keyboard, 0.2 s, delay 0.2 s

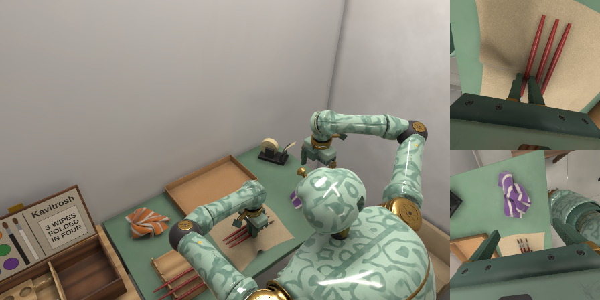R 294 886 945, -1 100 0, 58 0 -82, 110. L 62 1073 822, 1 100 0, -58 0 81, 14. Base. Camera 1087, -2 64 77, 100 4 0

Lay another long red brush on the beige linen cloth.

L> a3 r19 s2
